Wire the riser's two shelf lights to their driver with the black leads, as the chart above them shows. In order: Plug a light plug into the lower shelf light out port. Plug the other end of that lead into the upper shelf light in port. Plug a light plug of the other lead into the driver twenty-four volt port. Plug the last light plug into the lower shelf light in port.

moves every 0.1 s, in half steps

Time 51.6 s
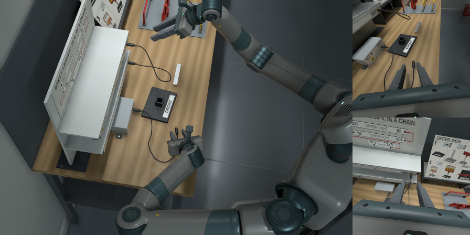C559 R491805521425565511515500599038e599823511 L517877453484567572598500522038e483809336

L503506503500504500500
L502502501
hold
hold
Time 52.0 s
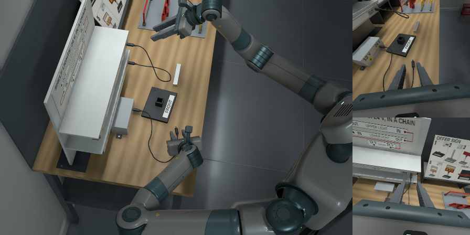C559 R491805521425565511515500599038e599823511 L517878454485567572598500520038e483809336

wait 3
L503498500
hold
hold
L503504508500500500486
L503512515500502500500
L502522525500504500500
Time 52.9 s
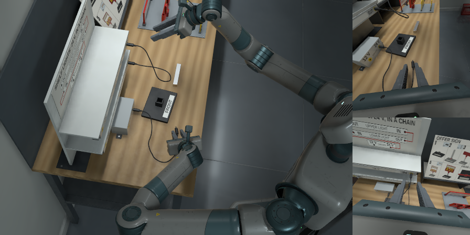C559 R491805521425565511515500599038e599823511 L518879455485567573598500520024e483810337

L501530533500506500500
L501536533500506500500
L502538531501506498500
L503534521
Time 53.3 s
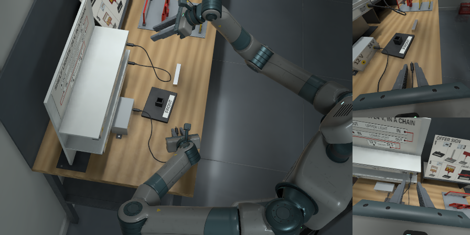C559 R491805521425565511515500599038e599823511 L518884460488567573599500517024e484813342

L503526515
L502516507
L502510504
hold
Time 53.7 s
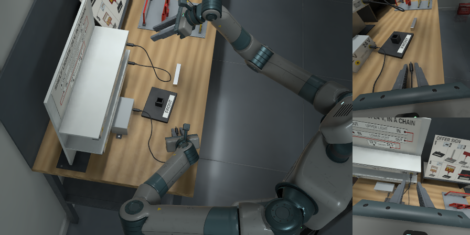C559 R491805521425565511515500599038e599823511 L518888462489567573599499516024e485815343

hold
hold
L502500501500500500476
hold
hold
